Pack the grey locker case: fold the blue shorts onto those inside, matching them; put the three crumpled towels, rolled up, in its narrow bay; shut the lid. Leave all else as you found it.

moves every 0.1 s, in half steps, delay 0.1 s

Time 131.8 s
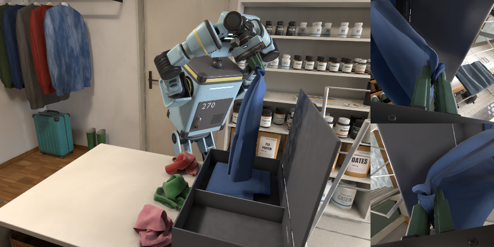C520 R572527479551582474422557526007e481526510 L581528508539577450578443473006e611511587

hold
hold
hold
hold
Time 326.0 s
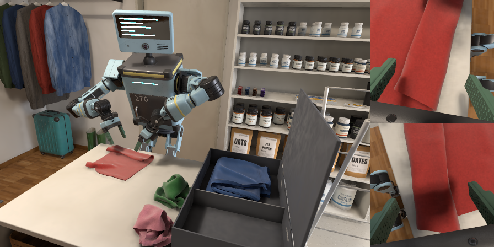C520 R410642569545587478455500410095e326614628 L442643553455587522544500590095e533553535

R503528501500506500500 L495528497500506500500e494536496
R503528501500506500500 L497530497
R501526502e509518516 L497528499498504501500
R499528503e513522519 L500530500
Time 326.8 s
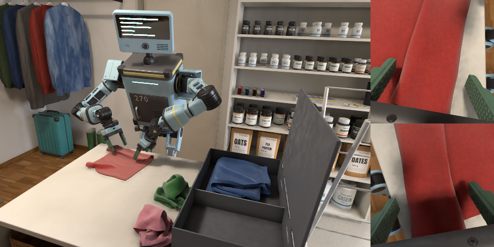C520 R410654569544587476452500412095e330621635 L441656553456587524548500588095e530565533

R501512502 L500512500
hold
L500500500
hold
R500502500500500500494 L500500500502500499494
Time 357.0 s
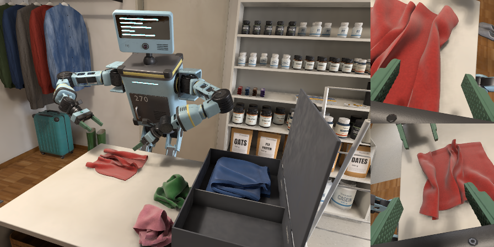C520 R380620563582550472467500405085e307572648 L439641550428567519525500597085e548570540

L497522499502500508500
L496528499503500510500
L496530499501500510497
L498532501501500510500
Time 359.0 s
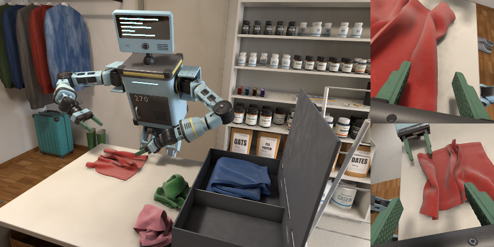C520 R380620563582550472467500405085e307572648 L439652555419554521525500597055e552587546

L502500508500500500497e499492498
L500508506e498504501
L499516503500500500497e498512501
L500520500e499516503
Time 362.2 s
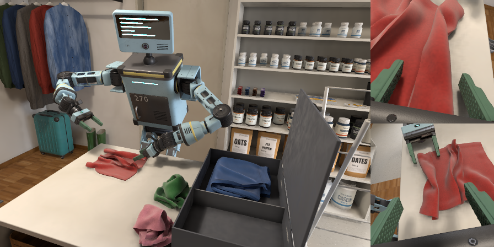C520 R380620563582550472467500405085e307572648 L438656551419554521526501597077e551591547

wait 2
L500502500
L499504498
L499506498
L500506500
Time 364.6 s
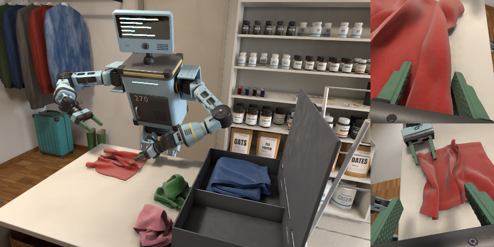C520 R380620563582550472467500405085e307572648 L438658552419554521525500597056e551593547

L500498506500500500495
L502494506
L502490508500500500494
L502488508
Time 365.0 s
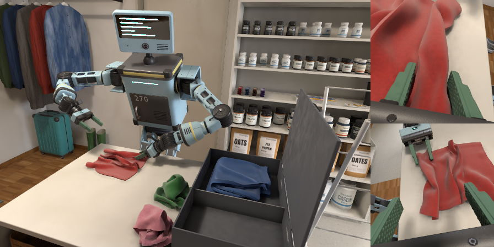C520 R380620563582550472467500405085e307572648 L438657553419554521525500597045e551591547

L502486506500502500494
L500488506
L500488506502500499495
L502492506
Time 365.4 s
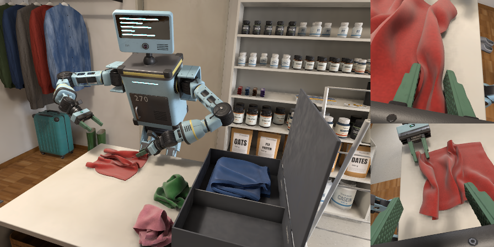C520 R380620563582550472467500405085e307572648 L439655555419554522526500597033e552589546

L502496506500500500497
L501502504
L501510502
L501516502
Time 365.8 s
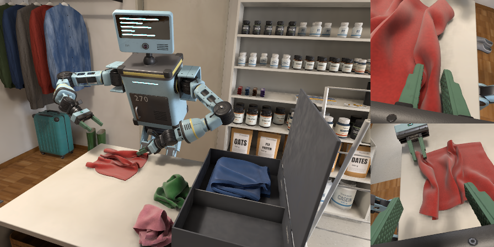C520 R380620563582550472467500405085e307572648 L439654556419554522525499597025e552588546

L501516502
hold
hold
hold
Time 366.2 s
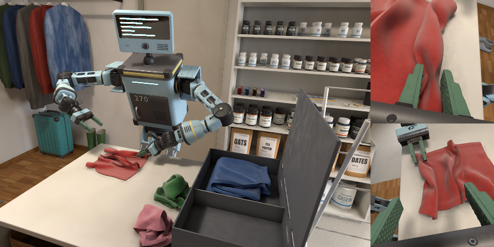C520 R380620563582550472467500405085e307572648 L439656556419554522525499597025e552590547

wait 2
L500504500497500490497e480474479
L499508503494500481492e469458468
L498508501493502477500e470468474
L500508500494500475491e476486485
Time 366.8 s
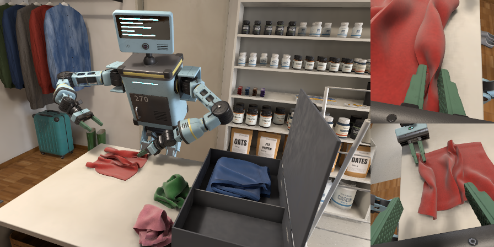C520 R380620563582550472467500405085e307572648 L439657557423560520526500597017e549585543

L502508499495500472491e479498488
L501506497493500473495e477498489
L501506497496500480495
hold
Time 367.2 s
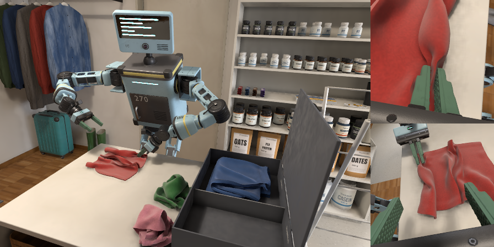C520 R380621564582550472467500405085e307572648 L439658556436575517526500597007e544583540

hold
hold
hold
R498496501498500494497 L499488496499500496500
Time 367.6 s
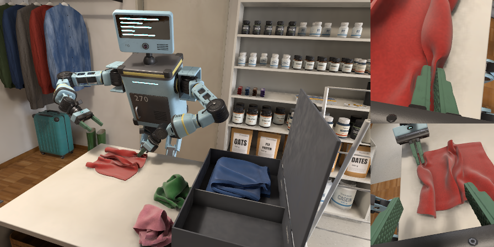C520 R380620564582550472467500405085e307572648 L439658556438577517526500597007e543583540

R494490502496500489500 L498470492498502494500
R492488502496500487497 L496460493498502494500
R494488502496500487500 L494458494498504494500
R497490503495500485497 L494458496498504494500
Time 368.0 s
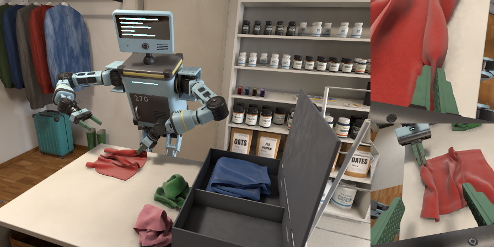C520 R379618564586543471467500405080e307573650 L438652555441579516527500596006e542579539

R496488501495500485500 L496458493498504494500e493466492
R496488501495500485497 L496458493498502494500e493462492
R496488501493500485500 L496456493498502494500
R496488501495500485497 L496454493498504494500
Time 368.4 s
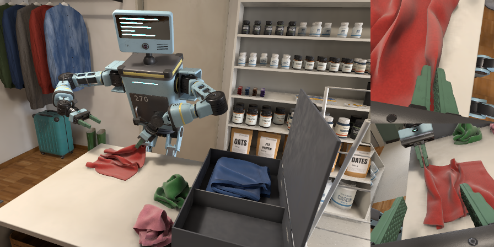C520 R379616564590531469467500405074e307575652 L437642553445582516529500596006e540572537

R498488501495500485500 L495454491498504494500
R500488500494498483497 L494452489498504494500
R500488500494500483500 L496450489498504494500
R499488498493502485497 L496448489498502492500
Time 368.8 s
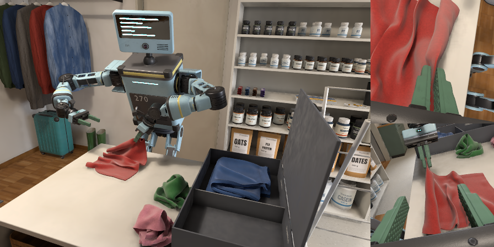C520 R378613564593519469468500405068e307577653 L436632551449585516531501595006e539566536

R502488499493502485500 L496448489498500492500e487460498
R504488499494502483497 L494448489498500492500e487460498
R503488495494502483500 L496446487498502492500e489464499
R503488495495502485497 L495446485498502492500e487466500
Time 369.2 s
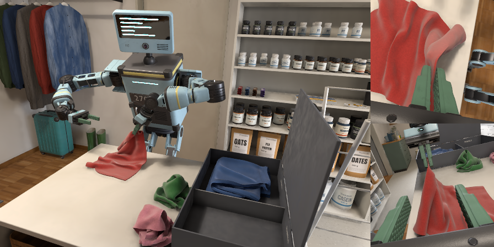C520 R378611564594506466466500406062e307579653 L435621548454588515532501595006e537557536

R505486496495502485500 L495444485498500492500
R505488496494502483497 L496444487497500490500
R504488494492502484500 L495444485497500490500
R506488494492502484497 L495442485498500492500
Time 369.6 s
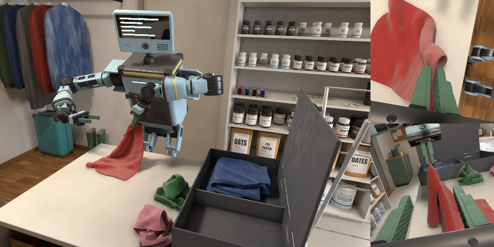C520 R379608563593493465465500406056e308581652 L434608545460591513532501595006e534550536

R506488494494502483500 L495444485498502492500
R506488494494502483497 L495444485497502490500e480466502
R506488494494504483500 L496444487497500490500e478464505
R506488494494504483497 L496444487498500492500e481466506
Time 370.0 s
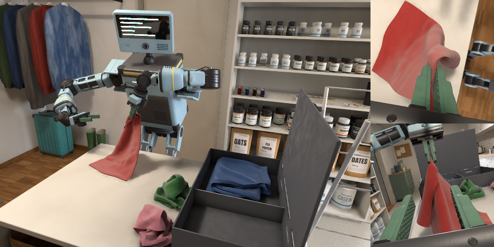C520 R381605561591480464463500407050e309585650 L433596541466593511532501595006e530543536

R506488494493502485500 L496446489498500492500e479466507
R506488492494502487497 L496448489498500492500e479468507
R508488491494502487500 L494446489498500492500e479470507
R508494493496504487497 L496450489498500492500e479474507
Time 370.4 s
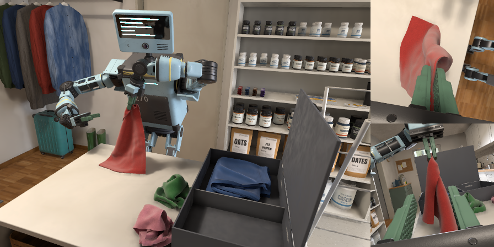C520 R382602560587468463461500408044e310588648 L432584539472595509532501595006e526536538

R508490491496504487500 L496450489498502492500e480472509
R510490491494502489497 L495452491498502492500
R510490491494502489500 L495452491498500494500
R511492490494504489497 L495452491498500494500
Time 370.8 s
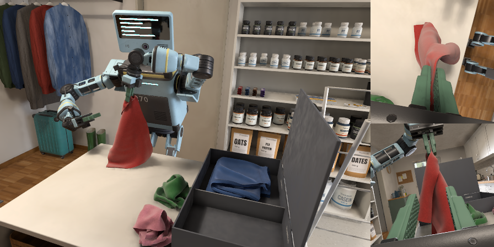C520 R384600558583459463459499409038e311592646 L431573536477597508532500595006e521530540

R511494490496504489500 L497454490498500494500
R511492490496502489497 L498456492498500494500
R511492490495502491500 L496458493496500493500
R511492490495502491500e508510485 L495458491496500493500
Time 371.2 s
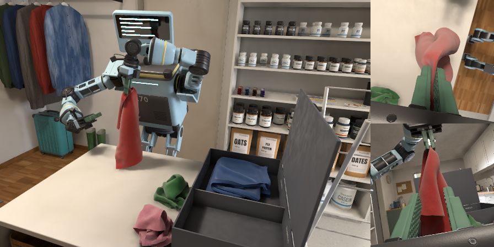C520 R386599556579451463457500410032e313597643 L431563534481598506532500595006e517525541

R511492490495502491500 L496458493498502494500
R511492490497502490500 L496460493498502494500
R511496490497502490500 L498464492498500494500
R506496494 L499476496
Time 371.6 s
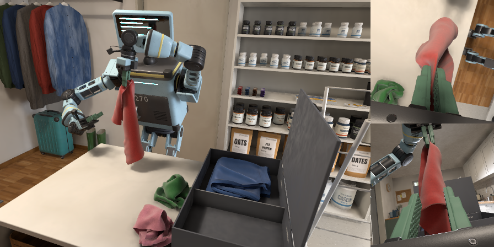C520 R389597553574444463456500410032e315600639 L430554533486599504532500595006e511521544

hold
hold
hold
hold
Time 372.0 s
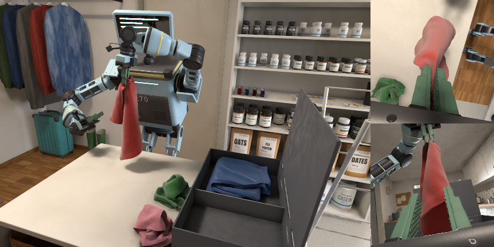C520 R389597553573443463455500411032e316601638 L430552532487599504532500595006e510519545

hold
hold
hold
hold
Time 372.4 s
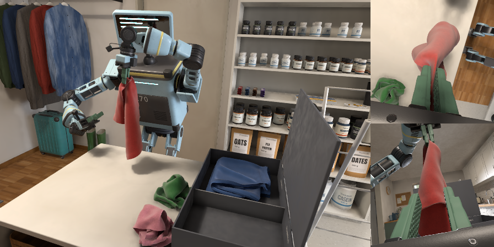C520 R389597553573443463455500411032e316601638 L430552532487599504532500595006e510519545

hold
hold
hold
hold
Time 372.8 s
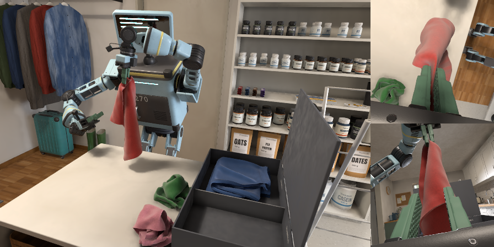C520 R389597553573443463455500411032e316601638 L430552532487599504532500595006e510519545

hold
hold
hold
hold
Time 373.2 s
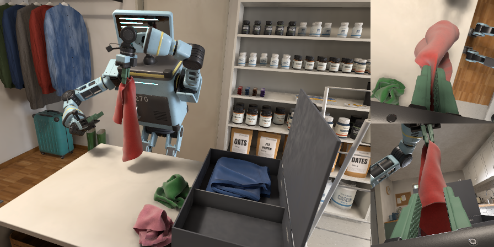C520 R389597553573443463455500411032e316601638 L430552532487599504532500595006e510519545

hold
hold
hold
hold
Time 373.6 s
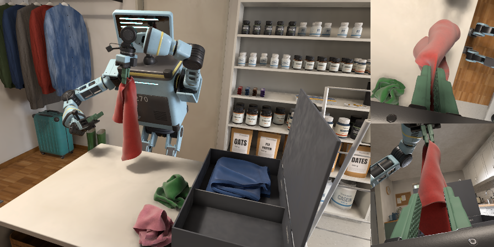C520 R389597553573443463455500411032e316601638 L430552532487599504532500595006e510519545

hold
hold
hold
hold
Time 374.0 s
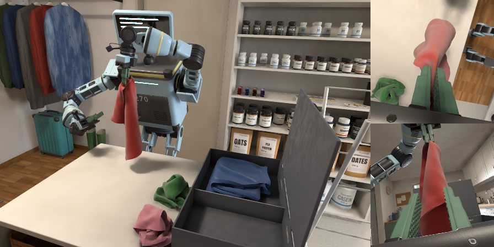C520 R389597553573443463455500411032e316601638 L430552532487599504532500595006e510519545

hold
hold
hold
hold
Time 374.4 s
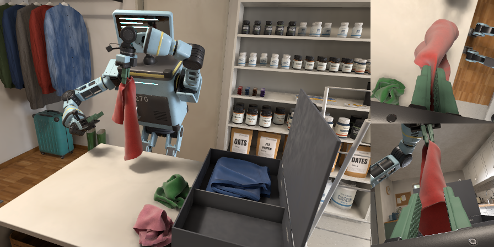C520 R389597553573443463455500411032e316601638 L430552532487599504532500595006e510519545

hold
hold
hold
hold
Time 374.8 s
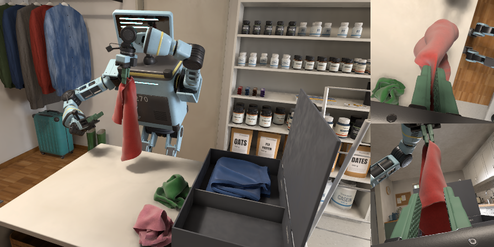C520 R389597553573443463455500411032e316601638 L430552532487599504532500595006e510519545

hold
hold
hold
hold
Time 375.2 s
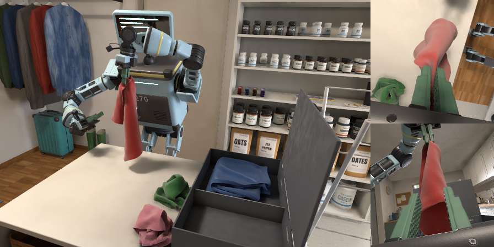C520 R389597553573443463455500411032e316601638 L430552532487599504532500595006e510519545

hold
hold
hold
hold
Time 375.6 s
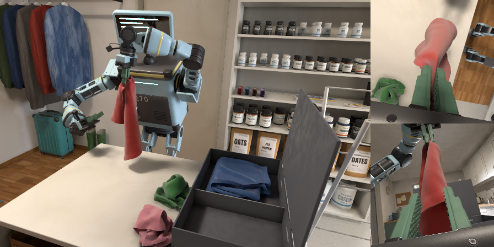C520 R389597553573443463455500411032e316601638 L430552532487599504532500595006e510519545

hold
hold
hold
L500500500500502500500
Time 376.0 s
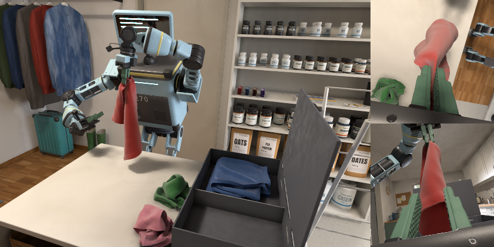C520 R389597553573443463455500411032e316601638 L430552532487599504532500595006e510519545

L500500500500512500500
L500500500498522501500
L500500500498526501500
R498498501500500500503 L500498500500528500500e494500500
